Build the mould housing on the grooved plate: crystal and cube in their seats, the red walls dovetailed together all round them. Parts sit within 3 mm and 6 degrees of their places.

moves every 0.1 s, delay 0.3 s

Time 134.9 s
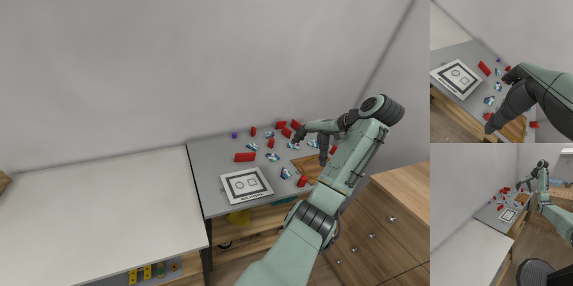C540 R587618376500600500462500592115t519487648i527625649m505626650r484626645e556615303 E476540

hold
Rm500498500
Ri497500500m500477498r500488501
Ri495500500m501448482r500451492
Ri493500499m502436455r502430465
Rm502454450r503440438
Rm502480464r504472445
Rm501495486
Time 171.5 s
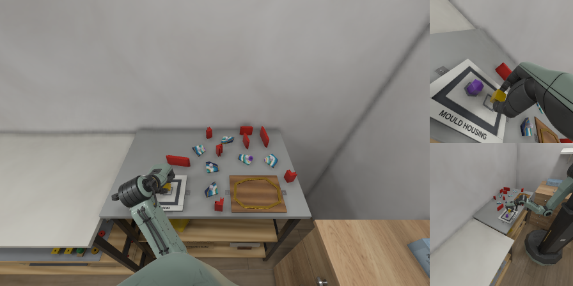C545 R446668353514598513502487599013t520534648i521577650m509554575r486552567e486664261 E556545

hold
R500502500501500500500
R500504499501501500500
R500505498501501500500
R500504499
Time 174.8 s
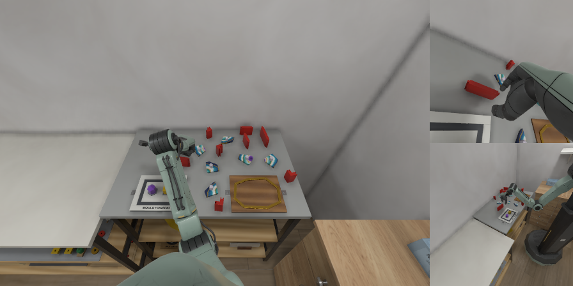C545 R464656384494600505539498592027t519525648i519588650m508552588r486548579e484653287 E556545

R525501548503516503500
R525501548503516502500
R524500546503516502500
R522500542503515502500
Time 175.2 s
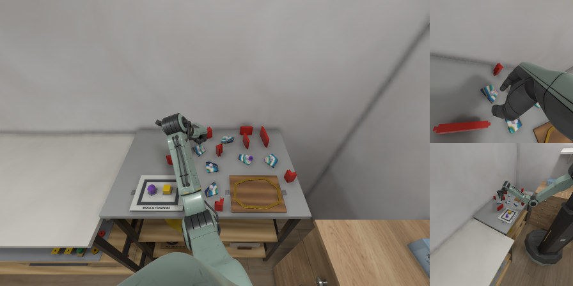C545 R475656405491599509561498579027t519525648i519588650m508552589r486548580e486644300 E556545

R520501538503513502500
R517502534503511502500
R515503530502510502500
R513504526502509502500
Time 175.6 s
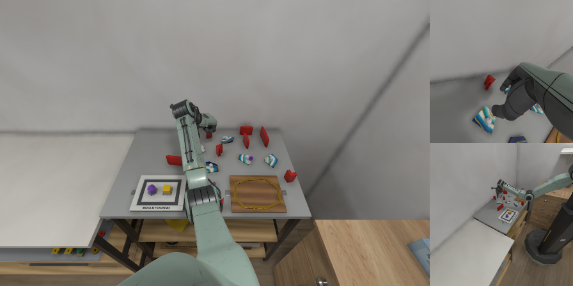C545 R486656424490599513578499563027t519525648i519588650m508552589r486548580e488631313 E556545

R510506520502507501500
R506509513502505501500
R503507507
R501503502
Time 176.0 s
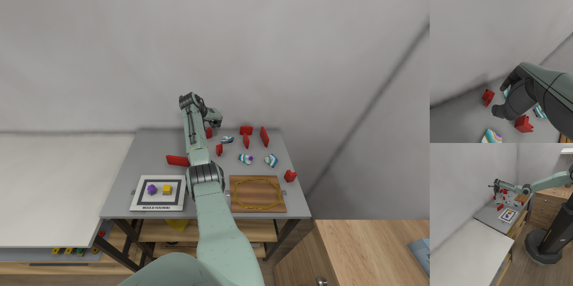C545 R493658437490598517586500551027t519525648i519588650m508552589r486548580e490616323 E556545

hold
hold
R498512502
R496524504t500501500i500497500
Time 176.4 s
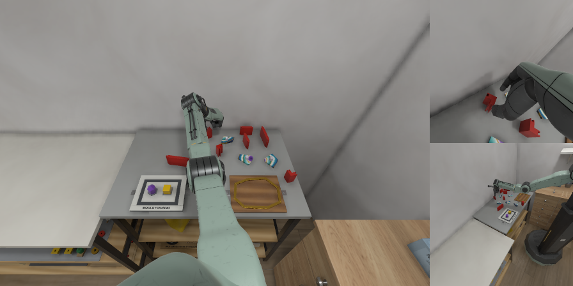C545 R494660440490598518588500548027t519525648i519588650m508552589r486548580e490611326 E556545

R496524505t500504500i500494500
R497517504500499500500i500494500
R498509501t500504500i501494500
R499503500t500503500i501494500
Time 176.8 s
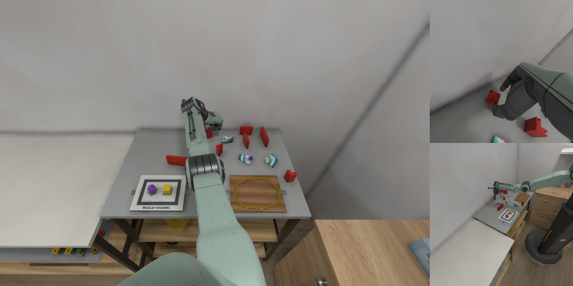C545 R493667441490598518588500548026t519525648i520587650m508552589r486548580e490609327 E556545

Rt500503500i501494500
Rt500504500i501494500
Rt500502500i500497499
Rt500506499i500493498m500500498r500500498
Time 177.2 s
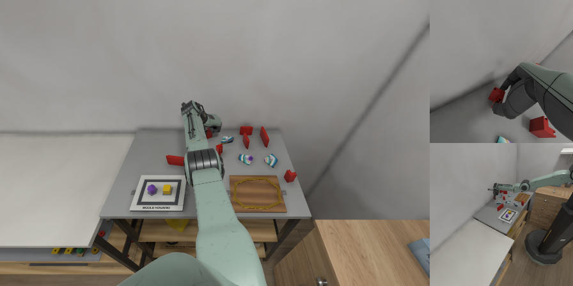C545 R492670442490598518587500549018t520529649i521580650m508552589r486548580e489605329 E556545

Rt501511498i501489497m500499496r500500496
R500498500t501512497i502489497
R500488499t501513497i502488497m500500496r500500496
R500477498500499500500m500500496r500500497
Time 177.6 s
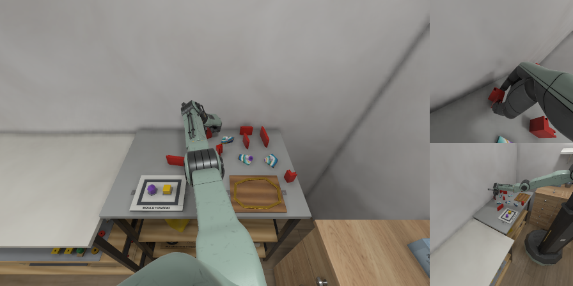C545 R492670442489598518587500549016t520530649i520578650m508552589r486548578e489605329 E556545

R498474494500498500500m500500496r500500497
R496476490500496501500m500500496r500501497
R495479487500495501500
R495481486499494501500m500500496r500501497
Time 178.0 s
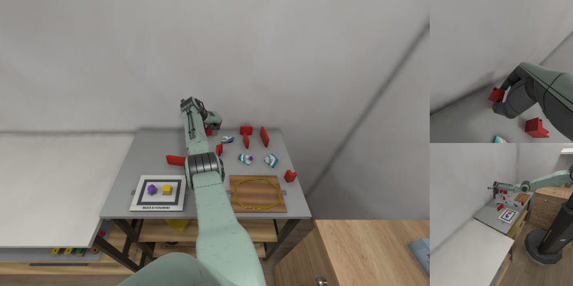C545 R492664441489598518587500550015t520531649i521577650m508552583r486548574e489608327 E556545

R492485481499492501500
R491488475499491502500m500501497r500501497
R490490472499490502500
R487493468499487503500
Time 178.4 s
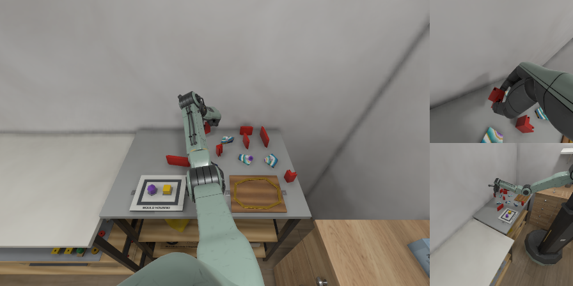C545 R490655435487598517582501557015t520531648i521577650m508552579r486549570e490617323 E556545

R485497463498485503500m500501499r500502499
R484500460498484503500
R483500458499483504500
R482501457498482504500
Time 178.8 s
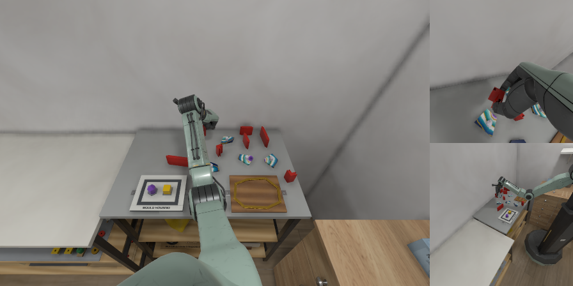C545 R484651422481597514571504570015t520531648i521577650m508553577r486550568e491630315 E556545

R482501457498482503500
R482501457498482503500
R482501457498482504500
R483501457498482504500
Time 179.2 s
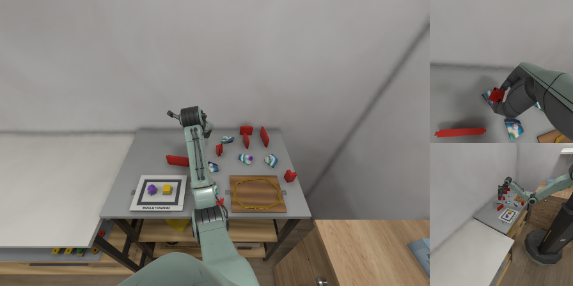C545 R476651403474596507551508586016t520531648i521577650m508554576r486552567e493643303 E556545

R483503457498482504500
R482508458498483504500
R483514459498484504500
R486521468498487503500
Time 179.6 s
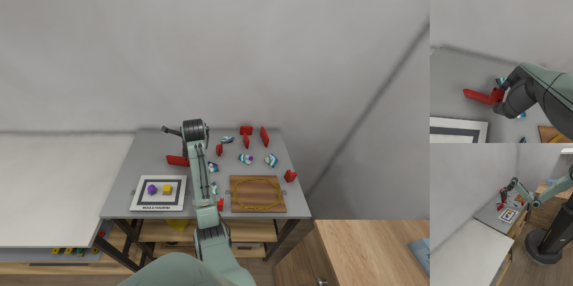C545 R468651384469595498526510596016t520531648i521577650m508554576r486552567e494651293 E556545

R491527479498491502500
R495525489498495501500
R498519496499498501500
R499511499
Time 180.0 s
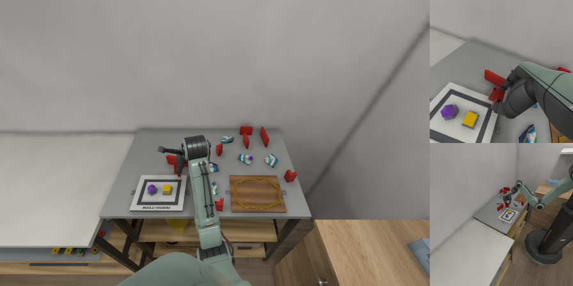C545 R461658368467594490505513599016t520531648i521577650m508554576r486552567e496658282 E556545

R500504500
hold
hold
R500502501
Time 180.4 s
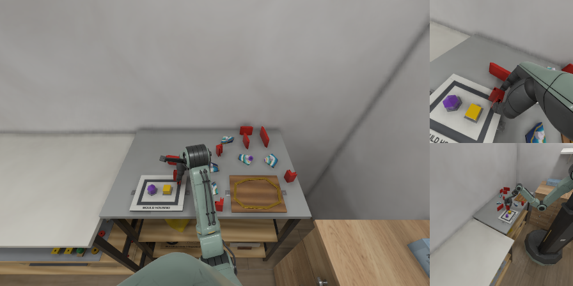C545 R460665366466593488501514599016t520531648i521577650m508554576r486552567e498661276 E556545

R499505501499500501500
R500505500
R501504500
R503502501
R504501501
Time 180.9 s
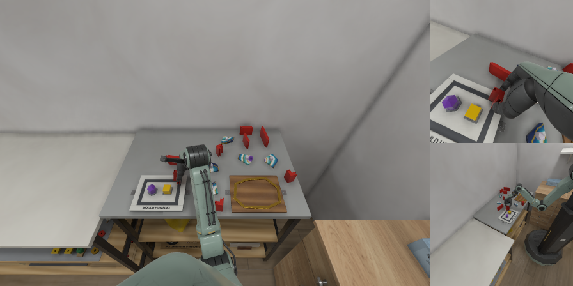C545 R460666366465593487501514599016t520531648i521577650m508554576r486552567e498661276 E556545

R503500502
R500500502501500499500
R496500498506500494500
R493500494510500490500t502510498i501490497
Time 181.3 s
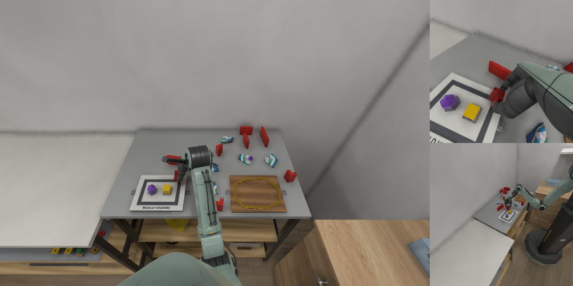C545 R461668367465593487501515599016t520531648i521577650m508554576r486552567e498661275 E556545

R494501493509500491500
R496501495506500494500t501511498i501489497
R498502498503500497500i502488497
hold
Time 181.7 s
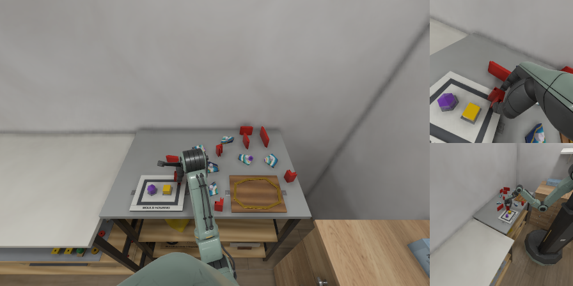C545 R460668366473596494502507600015t520531648i521577650m508554576r486552567e497663272 E556545

hold
Rt501509498i501491498
R500501500500501500500t500503499i500497499
Rt500499500i500501500
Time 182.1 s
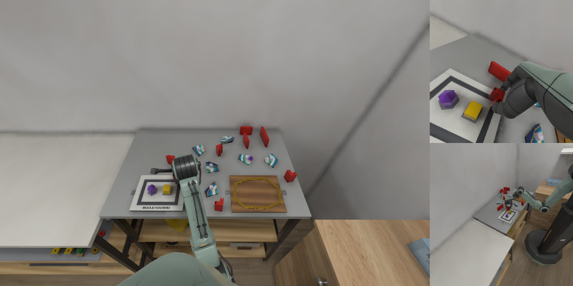C545 R459668365478598500502501600016t520530649i521577650m508554576r486552567e496664269 E556545

hold
Rt500499500i500501500
R500500500i500501500
Rt500497500i499503500
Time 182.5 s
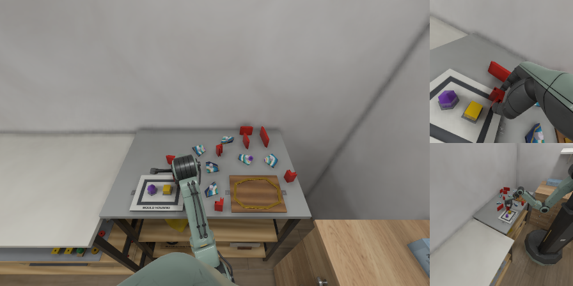C545 R459669365478598500503501600018t520529649i520578650m508554576r486552567e496664269 E556545

Rt500493500i499508500m500499504r500498503
Rt500494500i499508500m500499507r500497507
Rt500498500m500500507r500497508
Rm500500507r500498508
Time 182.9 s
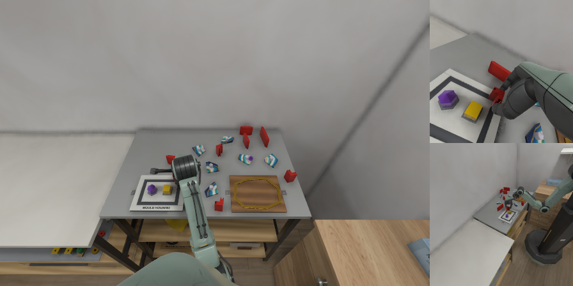C545 R459669365478598500503501600021t520527649i520581650m508554576r486552567e496664269 E556545

R500498500m500500507
R500493500t499501500m500500503r500500504e500492501
R500485500m499500503e500484500
R500478500e500479501
